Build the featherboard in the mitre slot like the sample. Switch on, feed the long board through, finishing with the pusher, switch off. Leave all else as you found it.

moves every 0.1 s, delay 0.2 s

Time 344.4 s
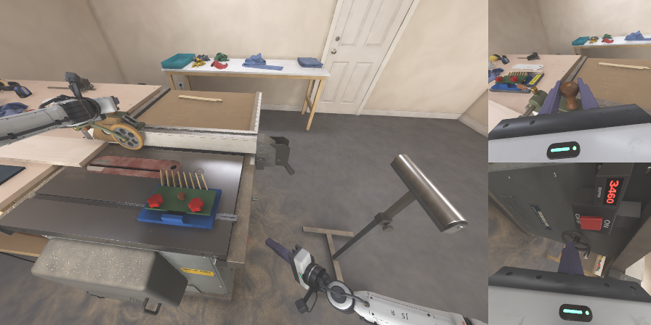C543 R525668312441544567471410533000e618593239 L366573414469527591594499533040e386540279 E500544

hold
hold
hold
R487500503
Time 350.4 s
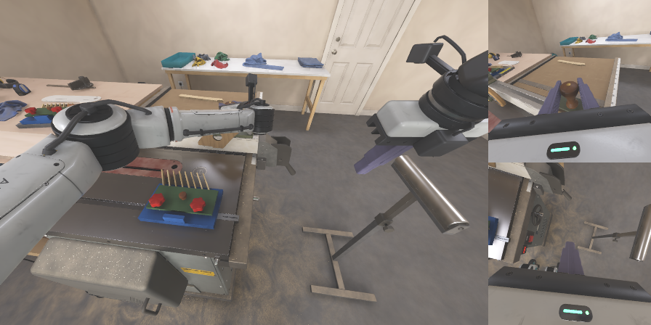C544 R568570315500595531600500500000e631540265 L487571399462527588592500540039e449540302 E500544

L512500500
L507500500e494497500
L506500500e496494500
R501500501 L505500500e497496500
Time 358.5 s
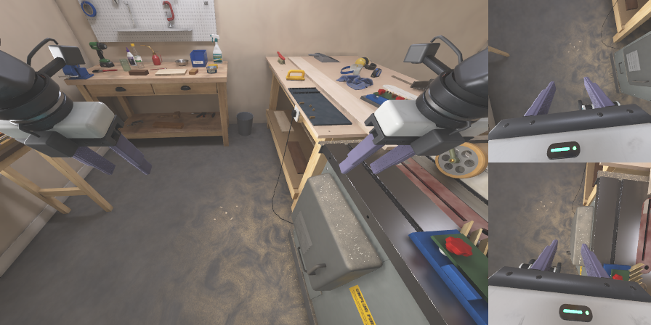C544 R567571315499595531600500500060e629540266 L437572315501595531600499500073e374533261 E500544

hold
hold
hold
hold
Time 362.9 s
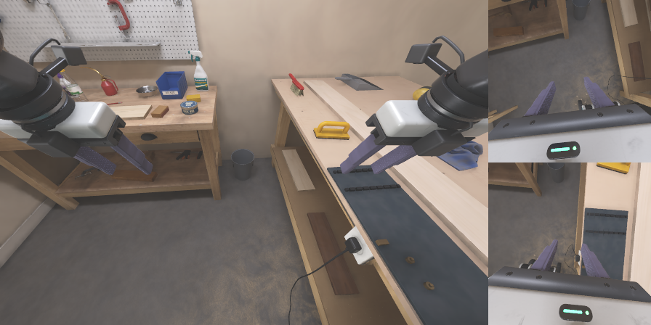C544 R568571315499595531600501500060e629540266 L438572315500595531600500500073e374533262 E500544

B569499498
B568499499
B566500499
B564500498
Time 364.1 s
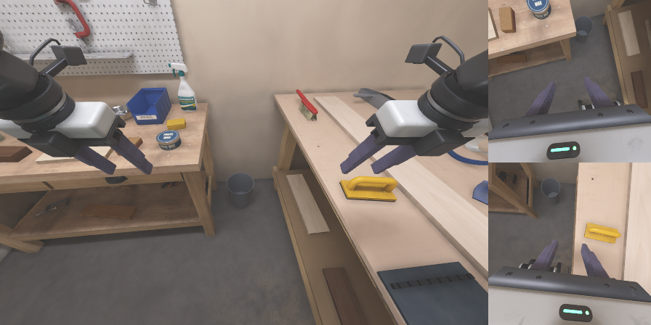C544 R568571315499595531600501501060e629540265 L438572315500595531600500500073e374533262 E500544

B541500499
B538500499
B534500499
B531500499
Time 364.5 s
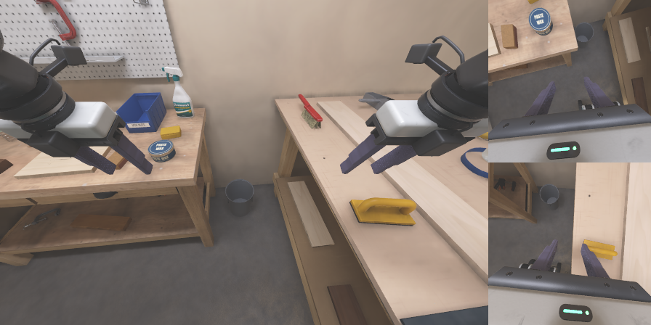C544 R568571315499595531600501501060e629540267 L438572315500595531600500500073e374533264 E500544

B528500499
B524500500
B521500500
B517500500
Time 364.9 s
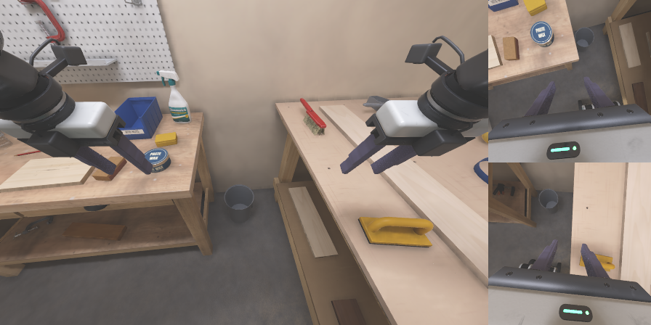C544 R568571315499595531600501501060e629540265 L438572315500595531600500500073e374533262 E500544

B513500499
B510500499
B506500500
B503500500
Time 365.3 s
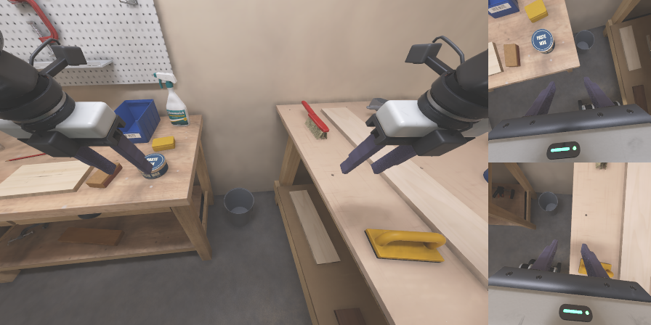C544 R568571315499595531600501500060e629540265 L438572315500595531600500500073e374533262 E500544

hold
hold
hold
R507503495499492499496
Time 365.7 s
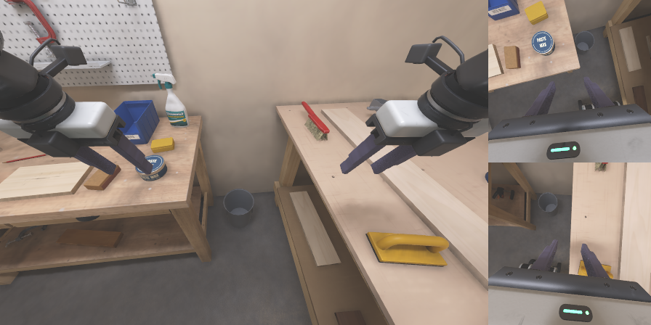C544 R568571315499595531600501501060e629540265 L438572315500595531600500500073e374533262 E500544

R514507489497483497500
R521510484496475496500
R525512481495470495500
R527513480495468495500
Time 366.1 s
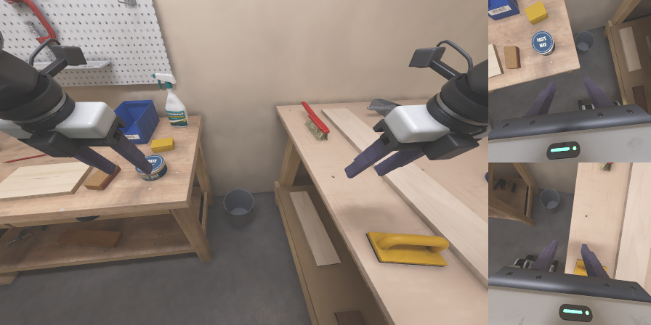C544 R571572313498596529599499513056e632540261 L438572315500595531600500500073e374533262 E500544

R527513479494468495500
R528513479494468494500
R528512479495467494500
R529512479495467494500
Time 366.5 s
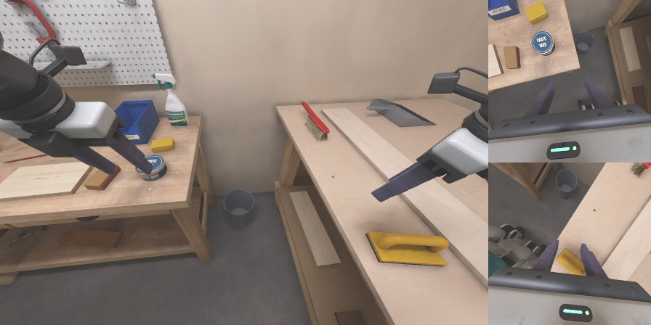C544 R582578304493598519582495556056e638541245 L438572315500595531600499500073e374533262 E500544

R529513479494467494500
R529513480494468495500
R527512481495469495500
R522509484496475496500
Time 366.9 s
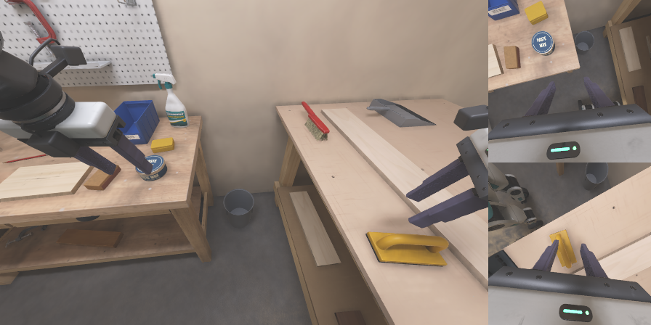C544 R595583295495600508545495589056e640539232 L438572315500595531600499500073e374533262 E500544

R516506488497482496500
R509503494499491498500
hold
hold
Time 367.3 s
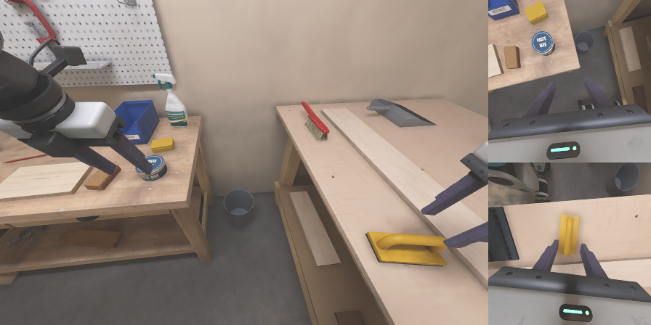C544 R604587289498600501511499599056e640537224 L438572315500595531600500500073e374533262 E500544

hold
hold
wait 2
R498510500499499499500
R496519500
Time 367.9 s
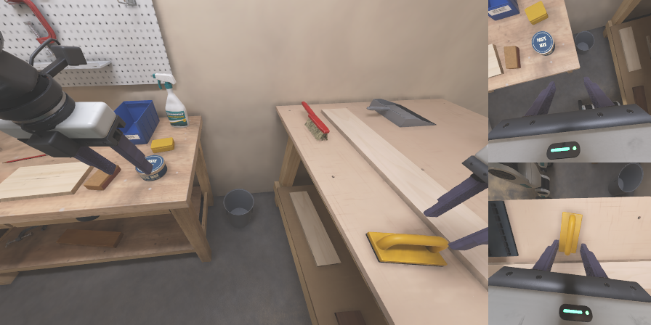C544 R605588288500600500507500600056e640537223 L438572315500595531600500500073e374533262 E500544

R496523501
R498522500
R499522500
R500522500
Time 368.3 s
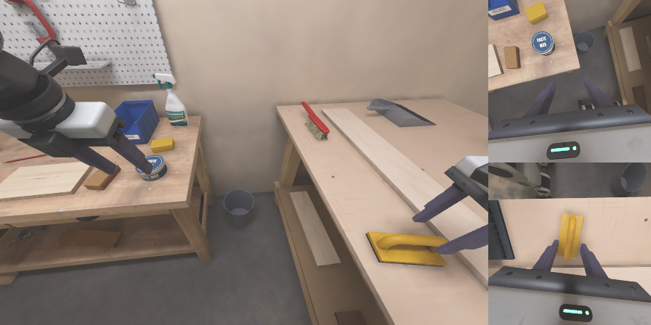C544 R604596288501600499506501600056e640537223 L438572315500595531600500500073e374533262 E500544

R501520500
R500517500
R500510500
hold
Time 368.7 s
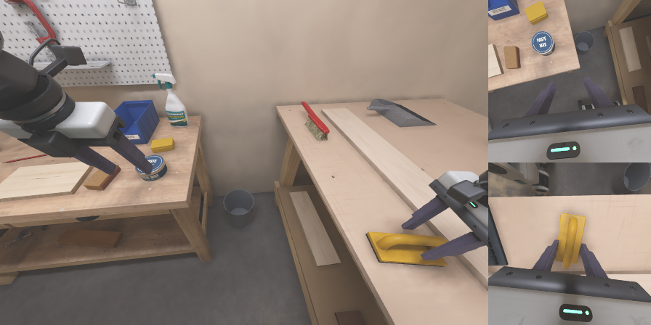C544 R604605288501600499506501600056e640537222 L438572315500595531600500500073e374533262 E500544

hold
hold
R500499500500500500494
hold
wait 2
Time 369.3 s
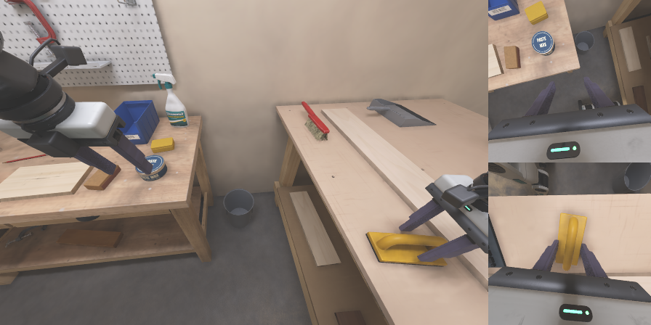C544 R604606288501600499506501600056e640537222 L438572315500595531600500500073e374533262 E500544

R500500500500500500494
hold
R500500500500500500494
hold
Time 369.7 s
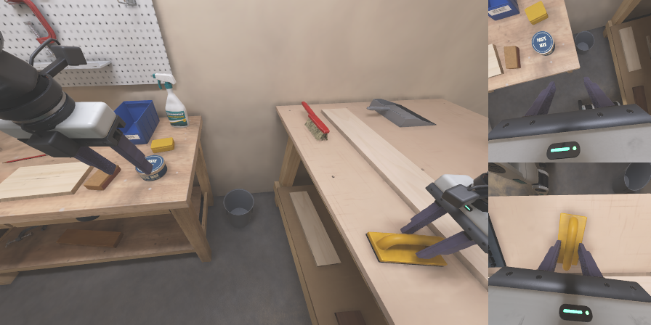C544 R604606288501600499506501600044e640537222 L438572315500595531600500500073e374533262 E500544

R500500500500500500494
hold
R500500500500500500494
hold
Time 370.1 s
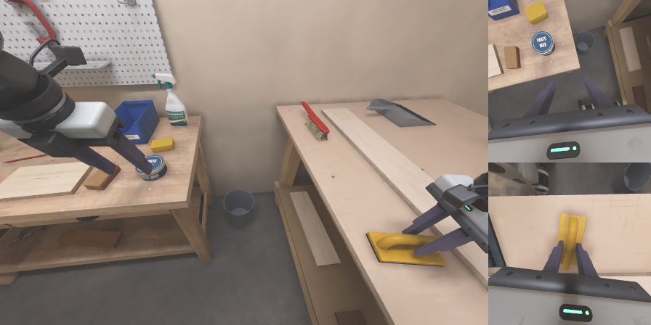C544 R604606288501600499506501600032e640537222 L438572315500595531600500500073e374533262 E500544

R500500500500500500494
hold
R500500500500500500494
hold
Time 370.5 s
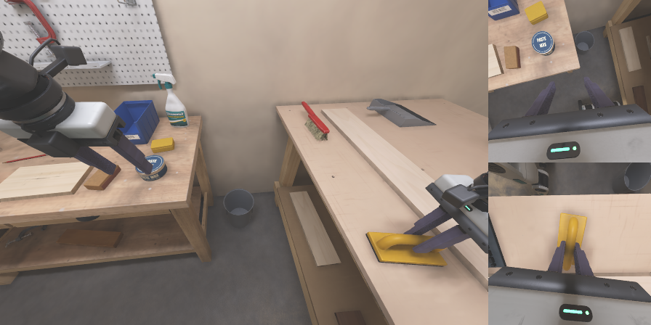C544 R604606288501600499506501600021e640537222 L438572315500595531600500500073e374533262 E500544

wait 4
R500494500
R500482500
R500472501
R499468500
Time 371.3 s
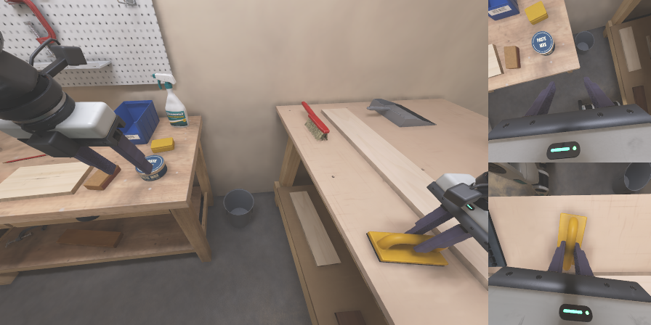C544 R604604288501600499506501600021e640537222 L438572315500595531600500500073e374533262 E500544

R501469500
R504472500
R513479500
R527487501e501500490
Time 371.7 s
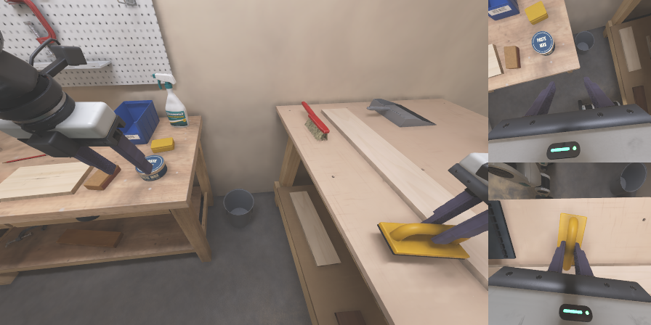C544 R605591288501600500506500600021e640537223 L438572315500595531600500500073e374533262 E500544

R539493501
R546497502
R549500501
R550500501
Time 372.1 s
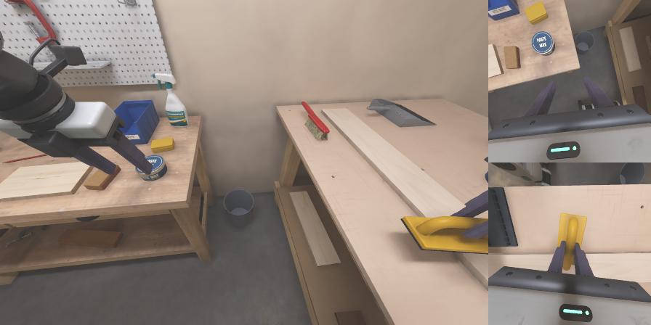C544 R617586288500600499506501600021e640537220 L438572315500595531600500500073e374533262 E500544

R550499502
R550499502
R549500502
R548501502
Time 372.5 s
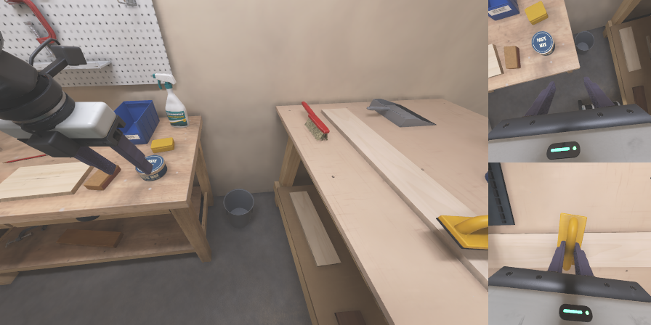C544 R637586289500600499506501600021e640535216 L438572315500595531600500500073e374533262 E500544

R539504502
R526509501
R513515501
R505520501
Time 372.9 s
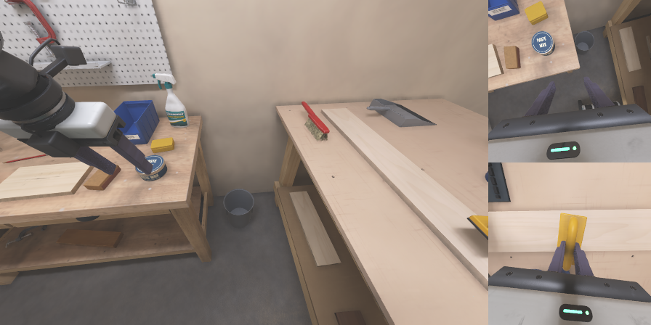C544 R656587289499600499506501600021e640535218 L438572315500595531600500500073e374533262 E500544

R502522500
R500522500
R499519500
R499513500
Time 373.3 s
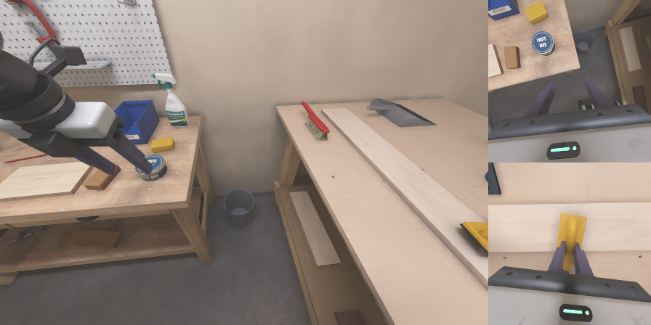C544 R660596289501600499506501600021e640535218 L438572315500595531600500500073e374533262 E500544

R500507500
hold
hold
hold
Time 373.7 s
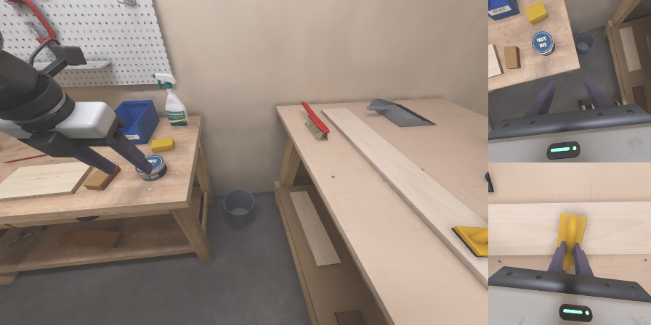C544 R660602290501600499506501600021e640535218 L438572315500595531600500500073e374533262 E500544

R500501500500499500535
hold
hold
hold
hold
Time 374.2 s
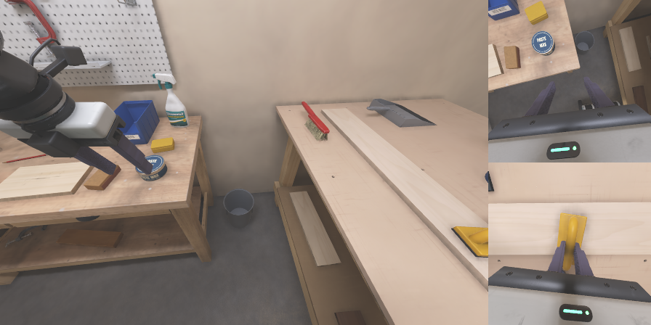C544 R660602290501600499505501600021e640535218 L438572315500595531600500500073e375533262 E500544

hold
hold
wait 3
R500493500
R500482500
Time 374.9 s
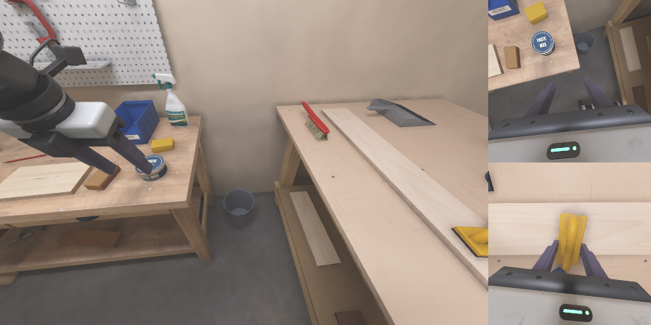C544 R660602289501600499505501600056e640535218 L438572315500595531600500500073e374533262 E500544

R500471500e501504503
R499465500
R496463500
R490464499
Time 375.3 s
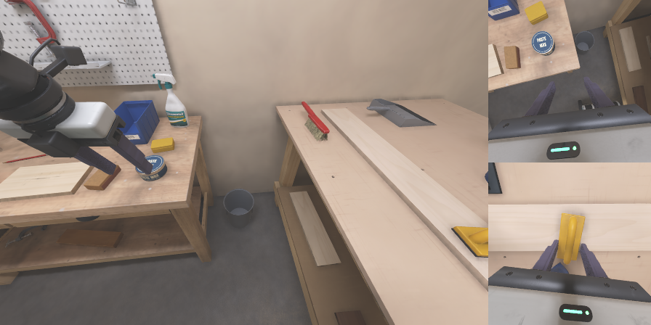C544 R660595290501600499505501600056e640536218 L438572315500595531600500500073e374533262 E500544

R486466499500500500500
R484470498
R483473498e499499505
R485478499e499491502 Le500500499
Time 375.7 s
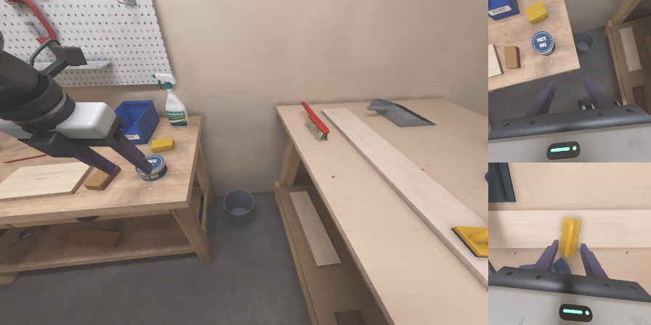C544 R656577289501600500505500600056e640536220 L438572315500595531600500500073e374533262 E500544

R487483499e498484499
R491488499e499489500
R496494500e499494499
Re500499500
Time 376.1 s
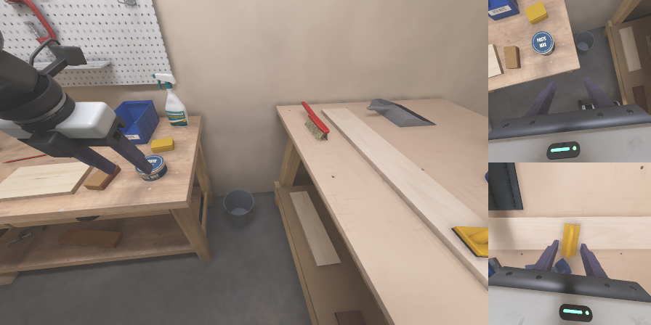C544 R649568288501600499505501600056e640533221 L438572315500595531600500500073e374533262 E500544

hold
hold
R500500500
hold
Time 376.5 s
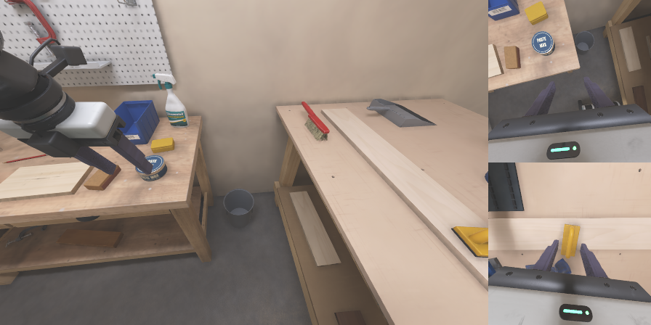C544 R649567288501600500505500600056e640532221 L438572315500595531600500500073e374533262 E500544

hold
hold
hold
hold
